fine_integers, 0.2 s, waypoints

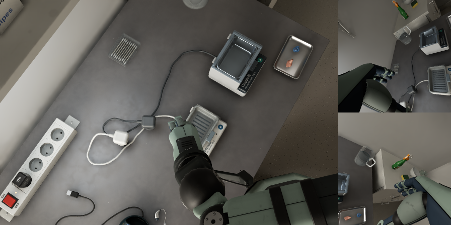R 559 60 362, 0 0 -100, 100 0 0, 81, tips 13 -10 103, 18 89 104, 3 90 105, -11 90 102. L 360 432 295, 0 0 -100, -100 0 0, 81, tips 13 10 103, 18 -89 104, 3 -90 105, -11 -90 102. Camera 259 506 1037, 24 -7 -97, -23 -97 1
55893,6050,36157,22207,22220,-16,8060,1251,-1032,10330,1776,8896,10428,329,8961,10529,-1056,8987,10219,36034,43163,29514,22204,-22204,5,8060,1262,1029,10332,1775,-8901,10426,336,-8950,10525,-1055,-9013,10209

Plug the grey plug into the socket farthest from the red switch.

55889,5991,36196,22207,22220,-16,8060,1251,-1032,10330,1776,8896,10428,329,8961,10529,-1056,8987,10219,36034,43163,29514,22204,-22204,5,8060,1262,1029,10332,1775,-8901,10426,336,-8950,10525,-1055,-9013,10209
